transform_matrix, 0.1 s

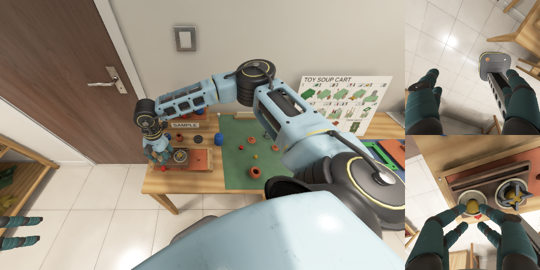R 426 -7 102, -7 9 -99, -69 -73 -1, 20, tips 19 -18 132, 19 18 132, -19 17 131, -19 -16 131. L 292 331 258, 0 0 -100, 0 -100 0, 112, tips 19 66 131, 19 -66 131, -19 -66 131, -19 66 131. Base. Head -28 53. Camera 119 -33 593, 53 -29 -80, -47 -88 0
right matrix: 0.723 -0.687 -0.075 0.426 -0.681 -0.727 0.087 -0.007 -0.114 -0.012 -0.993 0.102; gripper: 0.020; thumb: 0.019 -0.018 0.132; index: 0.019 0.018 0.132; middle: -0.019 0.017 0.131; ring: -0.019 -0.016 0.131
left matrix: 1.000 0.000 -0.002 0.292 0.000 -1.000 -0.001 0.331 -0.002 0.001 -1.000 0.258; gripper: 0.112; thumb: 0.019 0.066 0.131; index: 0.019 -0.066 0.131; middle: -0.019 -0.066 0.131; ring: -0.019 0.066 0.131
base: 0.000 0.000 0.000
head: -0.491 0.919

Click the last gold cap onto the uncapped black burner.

right matrix: 0.723 -0.687 -0.075 0.427 -0.681 -0.727 0.087 -0.007 -0.114 -0.012 -0.993 0.103; gripper: 0.004; thumb: 0.019 -0.015 0.130; index: 0.019 0.016 0.130; middle: -0.019 0.016 0.130; ring: -0.019 -0.015 0.130
left matrix: 1.000 0.000 -0.001 0.292 0.000 -1.000 0.000 0.331 -0.001 0.000 -1.000 0.258
